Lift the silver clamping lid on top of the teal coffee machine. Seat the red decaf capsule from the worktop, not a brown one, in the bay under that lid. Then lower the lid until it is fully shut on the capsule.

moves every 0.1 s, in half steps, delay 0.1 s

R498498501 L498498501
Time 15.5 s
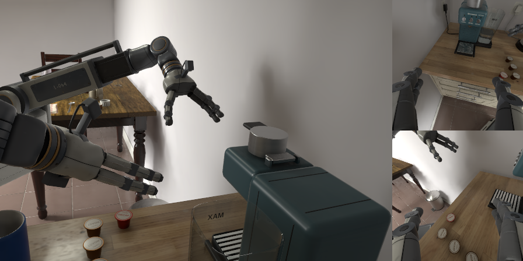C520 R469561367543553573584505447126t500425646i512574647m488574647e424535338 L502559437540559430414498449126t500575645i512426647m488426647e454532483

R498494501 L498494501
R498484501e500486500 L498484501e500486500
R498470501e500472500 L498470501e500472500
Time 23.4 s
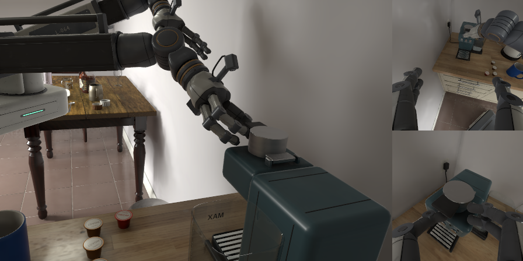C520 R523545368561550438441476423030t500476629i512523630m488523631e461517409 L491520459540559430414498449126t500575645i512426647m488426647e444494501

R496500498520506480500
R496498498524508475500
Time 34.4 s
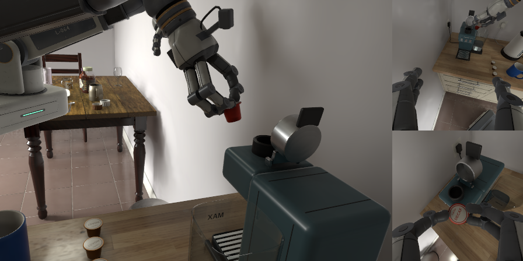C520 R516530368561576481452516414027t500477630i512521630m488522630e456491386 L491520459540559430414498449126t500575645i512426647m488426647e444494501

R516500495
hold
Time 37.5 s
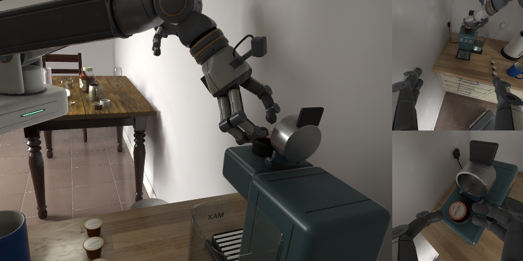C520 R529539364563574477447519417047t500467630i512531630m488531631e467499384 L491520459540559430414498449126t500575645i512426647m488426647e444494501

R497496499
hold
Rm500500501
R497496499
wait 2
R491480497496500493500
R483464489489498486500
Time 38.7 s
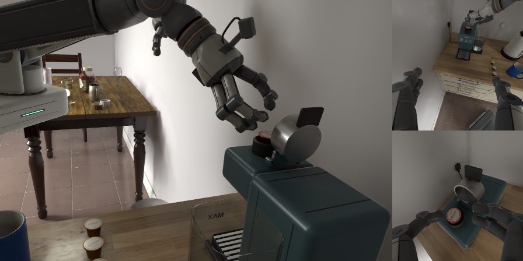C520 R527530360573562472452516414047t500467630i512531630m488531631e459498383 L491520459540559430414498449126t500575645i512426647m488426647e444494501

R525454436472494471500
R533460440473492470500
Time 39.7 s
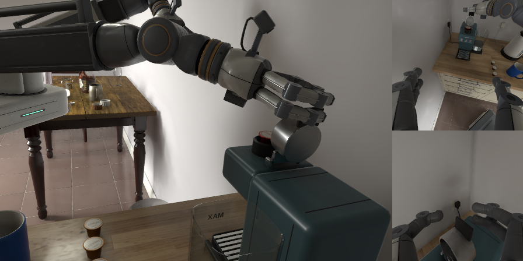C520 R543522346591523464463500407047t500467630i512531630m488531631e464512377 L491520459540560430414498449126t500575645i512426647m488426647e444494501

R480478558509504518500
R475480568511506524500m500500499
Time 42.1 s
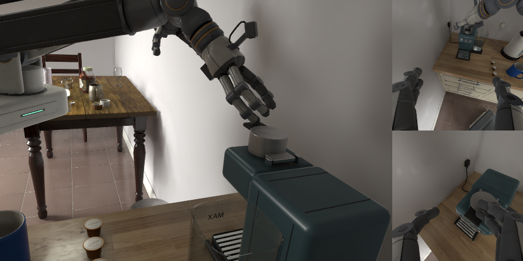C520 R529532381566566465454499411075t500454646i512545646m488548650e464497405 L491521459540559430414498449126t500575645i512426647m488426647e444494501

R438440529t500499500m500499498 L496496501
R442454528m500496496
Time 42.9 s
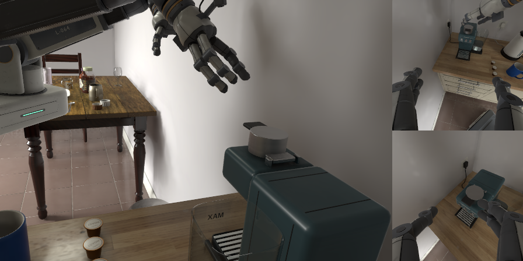C520 R517522387567565465454500411075t500454646i512545646m488546647e452490410 L491520459540559430414498449126t500575645i512426647m488426647e444494501

hold
hold
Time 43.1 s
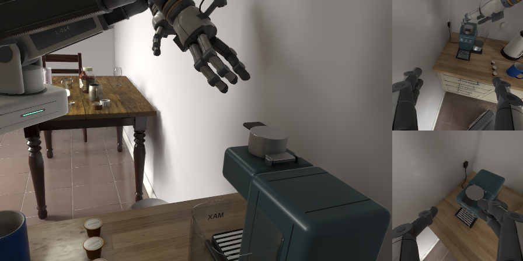C520 R517522387567565465454500411075t500454646i512545646m488546647e452490410 L491520459540559430414498449126t500575645i512426647m488426647e444494501

hold
hold
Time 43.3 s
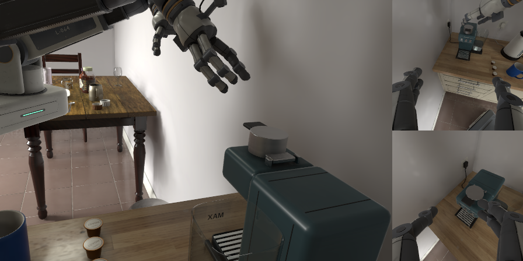C520 R517522387567565465454500411075t500454646i512545646m488546647e452490410 L491520459540559430414498449126t500575645i512426647m488426647e444494501

hold
hold
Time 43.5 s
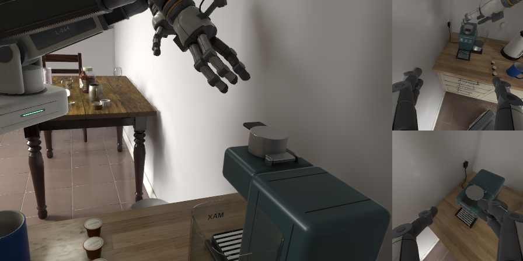C520 R517522387567565465454500411075t500454646i512545646m488546647e452490410 L491520459540559430414498449126t500575645i512426647m488426647e444494501

done
